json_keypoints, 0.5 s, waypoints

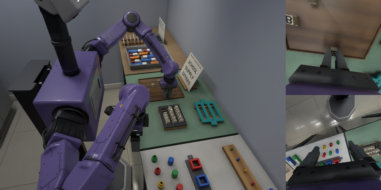R 298 -199 236, 0 0 -100, 0 100 0, 94. L 497 247 28, 0 0 -100, 99 12 0, 17. Base. Camera 307 -588 819, 3 73 -69, 100 -3 1
{"right": {"points": [298.1, -198.9, 355.9, 298.1, -255.9, 235.9, 298.1, -141.9, 235.9]}, "left": {"points": [496.8, 247.1, 147.8, 515.3, 249.4, 27.8, 478.4, 245.1, 27.8]}, "base": [0.0, 0.0, 0.000]}

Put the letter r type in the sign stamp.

{"right": {"points": [298.2, -198.8, 355.9, 298.3, -255.9, 235.9, 298.2, -141.9, 235.8]}, "left": {"points": [495.9, 244.1, 186.4, 511.6, 246.2, 66.4, 480.7, 242.4, 66.3]}, "base": [0.0, 0.0, 0.001]}
